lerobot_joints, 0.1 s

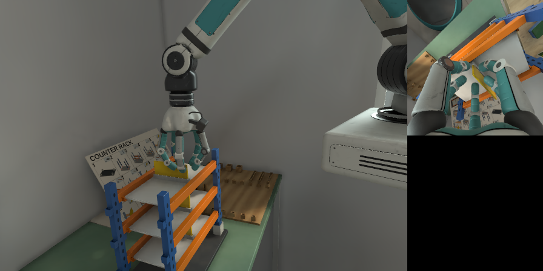R joints -36 26 110 3 43 13, 465 308 1127, 0 4 -100, 93 36 2, 39, tips 0 -29 146, 24 -8 146, 16 22 146, -16 22 146, -25 -9 146. Torso joints 874. Base. Camera -13 699 1368, 69 -67 -26, -71 -71 -5
{"j1.pos": -36.1, "j2.pos": 25.9, "j3.pos": 109.8, "j4.pos": 2.9, "j5.pos": 42.7, "j6.pos": 13.1, "grip.pos": 25, "thumb_x.pos": 0.0, "thumb_y.pos": -29.0, "thumb_z.pos": 146.3, "index_x.pos": 24.3, "index_y.pos": -8.4, "index_z.pos": 146.2, "middle_x.pos": 16.0, "middle_y.pos": 21.7, "middle_z.pos": 146.2, "ring_x.pos": -15.8, "ring_y.pos": 22.0, "ring_z.pos": 146.2, "little_x.pos": -25.5, "little_y.pos": -8.5, "little_z.pos": 146.3, "t1.pos": 874.5, "forward.pos": 0.0, "left.pos": 0.0, "turn_left.pos": 0.0}

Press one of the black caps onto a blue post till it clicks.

{"j1.pos": -36.1, "j2.pos": 24.2, "j3.pos": 109.6, "j4.pos": 2.8, "j5.pos": 44.6, "j6.pos": 13.2, "grip.pos": 25, "thumb_x.pos": 0.0, "thumb_y.pos": -28.0, "thumb_z.pos": 146.2, "index_x.pos": 25.7, "index_y.pos": -8.7, "index_z.pos": 146.3, "middle_x.pos": 17.0, "middle_y.pos": 23.0, "middle_z.pos": 145.9, "ring_x.pos": -16.2, "ring_y.pos": 22.2, "ring_z.pos": 146.8, "little_x.pos": -26.4, "little_y.pos": -8.6, "little_z.pos": 146.9, "t1.pos": 874.5, "forward.pos": 0.0, "left.pos": 0.0, "turn_left.pos": 0.0}
